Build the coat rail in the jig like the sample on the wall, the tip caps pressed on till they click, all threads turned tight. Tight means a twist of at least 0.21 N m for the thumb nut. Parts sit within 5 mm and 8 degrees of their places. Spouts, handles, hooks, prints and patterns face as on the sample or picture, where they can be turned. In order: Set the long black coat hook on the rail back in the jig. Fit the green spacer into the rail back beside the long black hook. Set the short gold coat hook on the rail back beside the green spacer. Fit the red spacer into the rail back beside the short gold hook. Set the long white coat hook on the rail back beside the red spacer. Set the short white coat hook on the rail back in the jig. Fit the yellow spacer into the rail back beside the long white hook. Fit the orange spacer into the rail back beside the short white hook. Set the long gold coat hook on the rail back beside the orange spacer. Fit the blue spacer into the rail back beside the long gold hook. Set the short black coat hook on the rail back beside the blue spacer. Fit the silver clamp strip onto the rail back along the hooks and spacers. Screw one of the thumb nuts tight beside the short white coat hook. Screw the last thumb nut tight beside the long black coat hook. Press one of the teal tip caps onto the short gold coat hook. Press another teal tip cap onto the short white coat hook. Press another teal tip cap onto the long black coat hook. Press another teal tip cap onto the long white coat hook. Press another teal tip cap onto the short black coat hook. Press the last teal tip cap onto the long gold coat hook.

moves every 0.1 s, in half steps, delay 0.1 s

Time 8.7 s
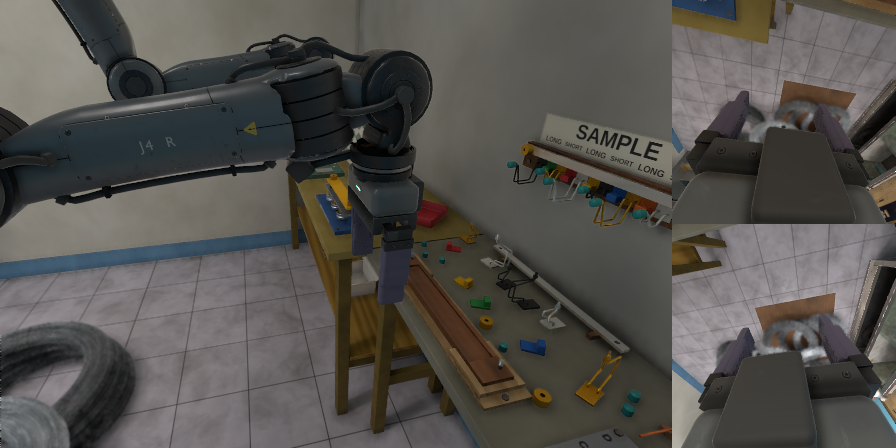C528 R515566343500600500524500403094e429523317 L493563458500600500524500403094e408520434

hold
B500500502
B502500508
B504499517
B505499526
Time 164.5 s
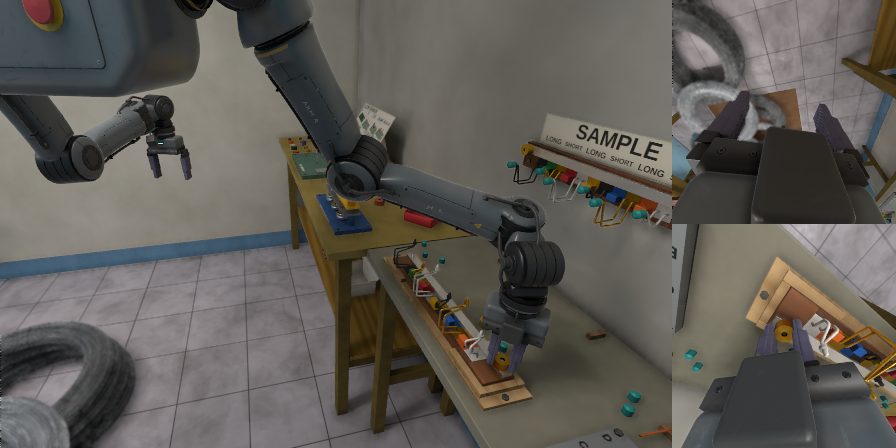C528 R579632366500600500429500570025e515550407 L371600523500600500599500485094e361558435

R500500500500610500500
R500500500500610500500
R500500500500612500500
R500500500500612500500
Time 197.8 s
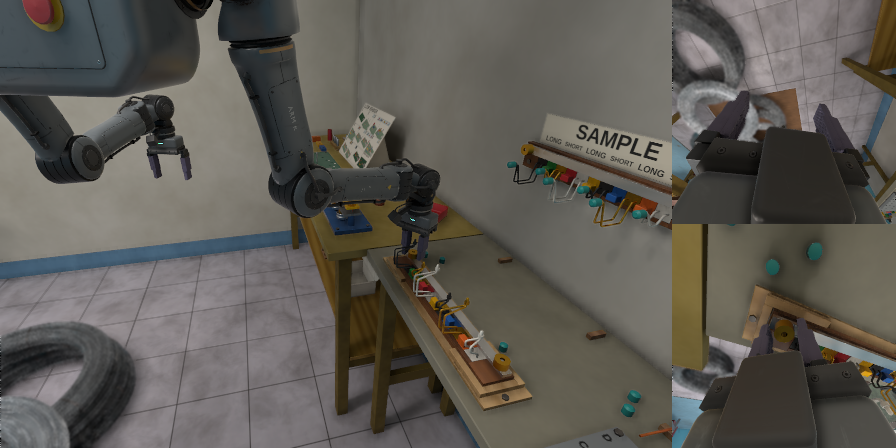C528 R556632458500600499587499450037e487561403 L371600523500600500599500485094e361558435

R500500500502388501500
R500500500500386500500
R502500501500386500500
R502500501500386500500
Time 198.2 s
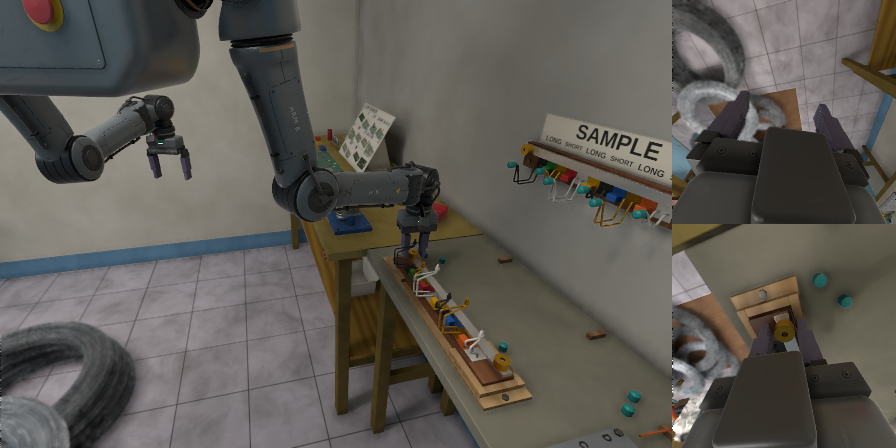C528 R556632458500600500594500535037e490560399 L371600523500600500599500485094e361558435

R500500500500386500500
R497500501499386502500
R499500502499386502500
R499500502502386501500
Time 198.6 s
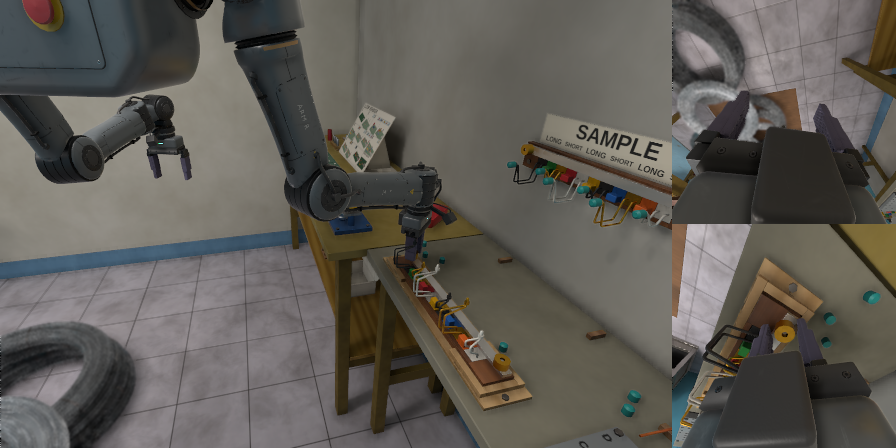C528 R556632459500600499533500594037e497559398 L371600523500600500599500485094e361558435

R501500498502396501500
R501500498499412502500e531490495
R499500502499440502463
R499500504500474500500
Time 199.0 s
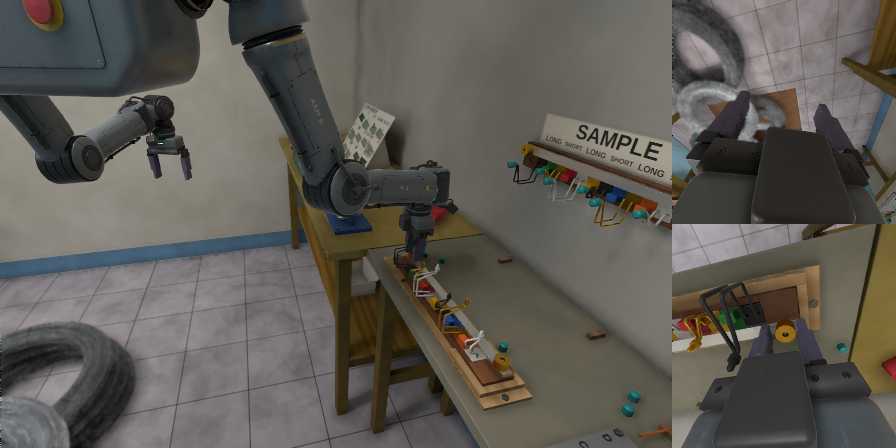C528 R556632458500600500468500595037e504557396 L371600523500600500599500485094e361558435

R500500500
hold
hold
hold
R500500500500516500500
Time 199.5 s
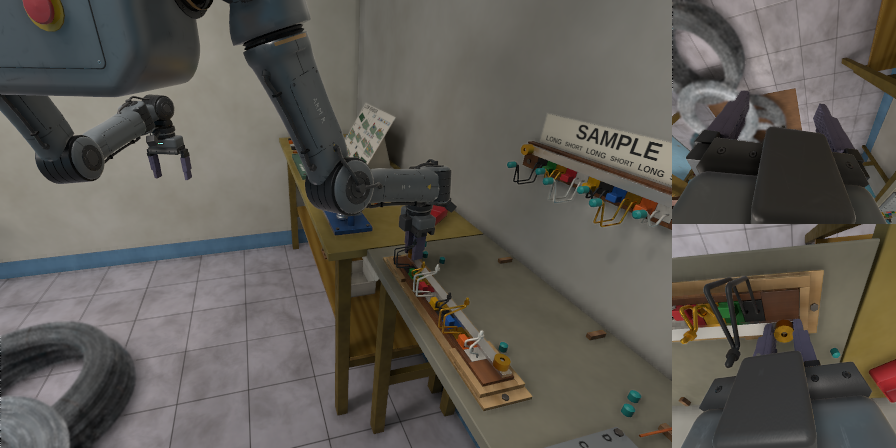C528 R556632458500600500466500594027e504557396 L371600523500600500599500485094e361558435

R500500500500546500500
R500500500502576501500
R500500500502598501500
R500500500500608500500
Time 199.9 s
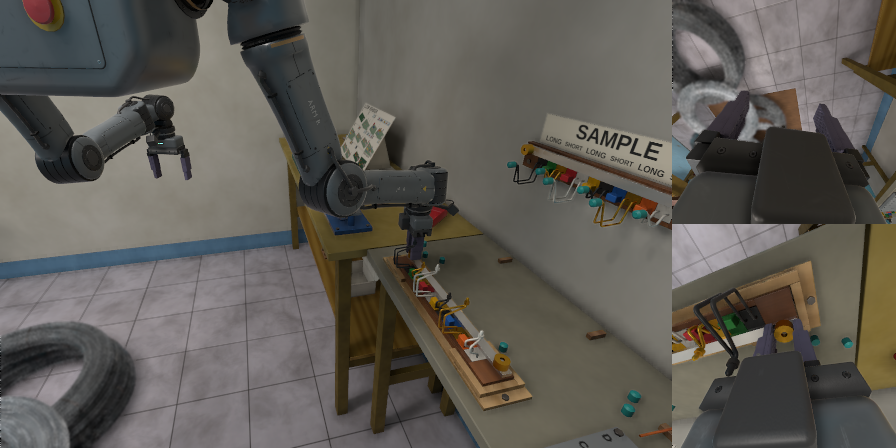C528 R556632458500600500507500600027e498559397 L371600523500600500599500485094e361558435

R500500500500612500500
R498500499500612500500
R498500499502612501500
R500500500502612501500
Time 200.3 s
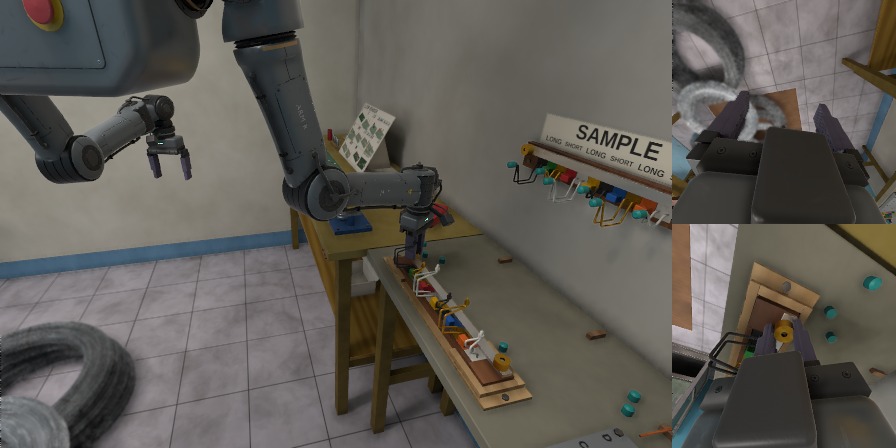C528 R556632458500600500580500561027e491560399 L371600523500600500599500485094e361558435

R500500500500612500500
R500500500500614500500
R500500500500614500500
R500500500500612500500
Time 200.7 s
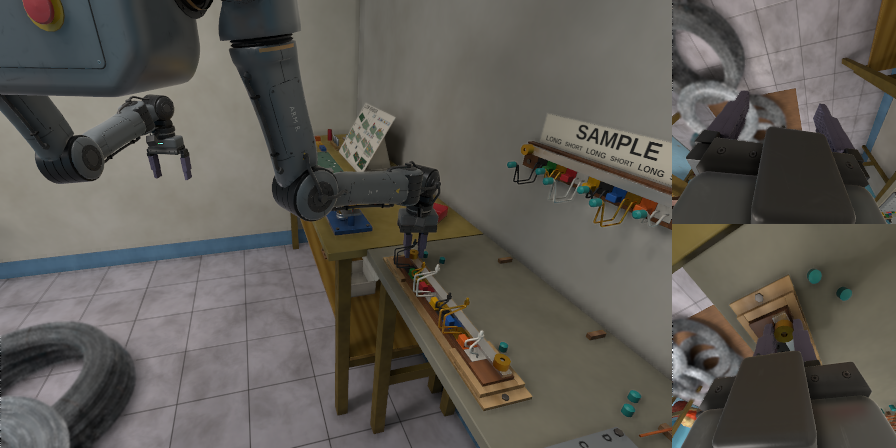C528 R556633458500600500598500479027e488561402 L371600523500600500599500485094e361558435

R500500500500612500500
R500500500500612500500
R500500500500610500500
R500500500500610500500e495494536
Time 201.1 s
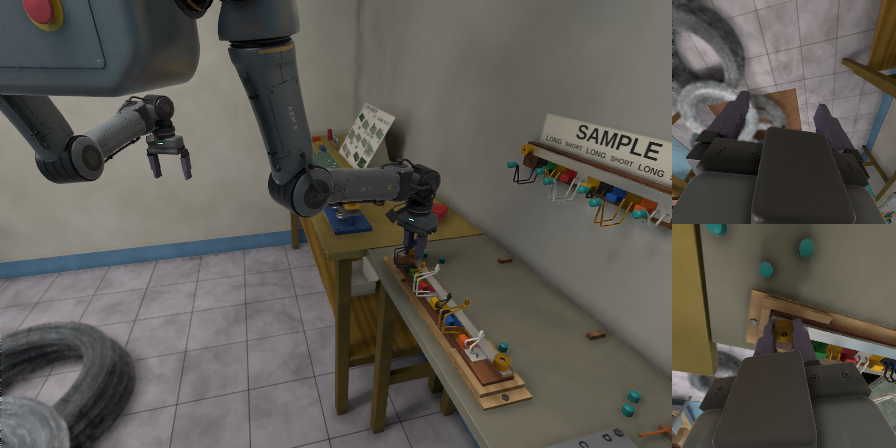C528 R556633458500600500548500412027e486560406 L371600523500600500599500485094e361558435

R500500500500612500500
R500500500500612500500
R500500500500612500500
R500500500500612500500
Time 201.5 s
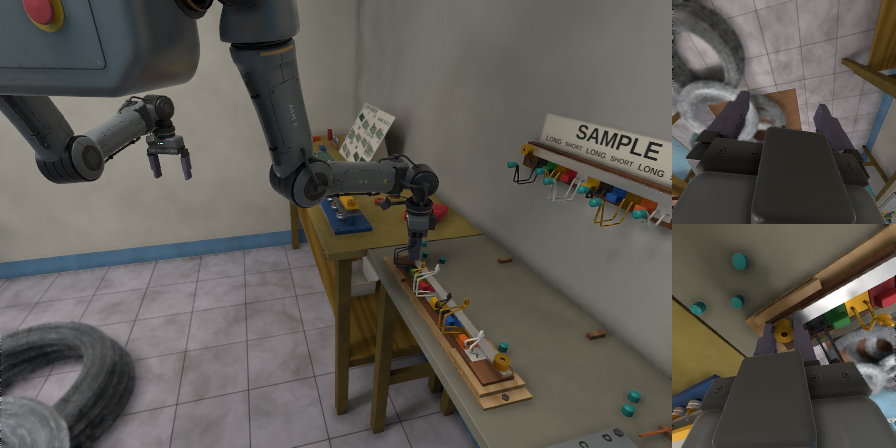C528 R556633458500600500465500406027e486558415 L371600523500600500599500485094e361558435

R500500500500610500500
R500500500500610500500
R500500500500612500500
R500500500501612498500
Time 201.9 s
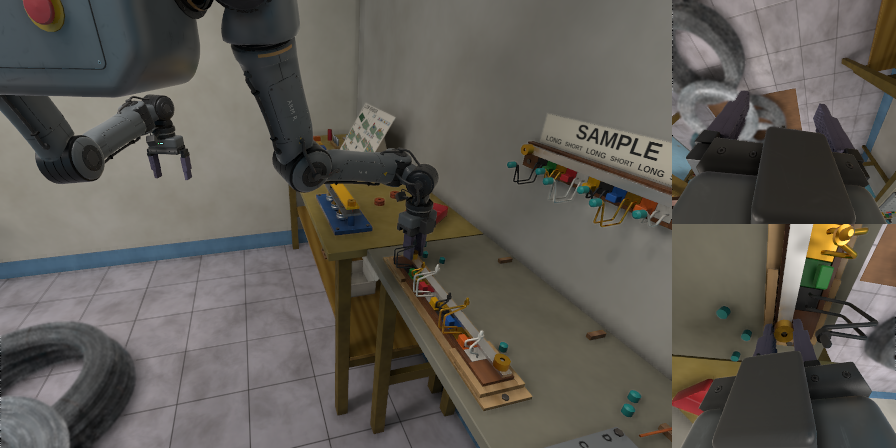C528 R556633458500600500406500465027e485553428 L371600523500600500599500485094e361558435

R501500498500610500500
R501500498500612500500
R500500500500610500500
R500500500500610500500
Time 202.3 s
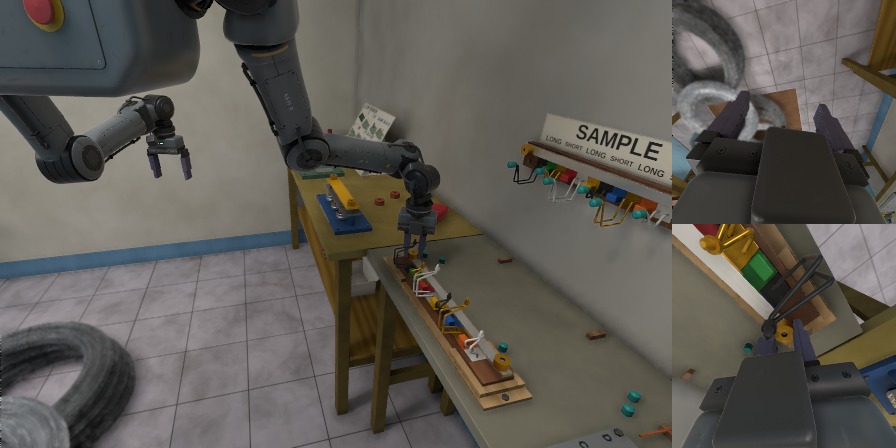C528 R556633458500600500412500548027e485546439 L371600523500600500599500485094e361558435

R500500500500612500500e503474532
R500500500500612500500
R500500500500612500500
R500500500500604500500
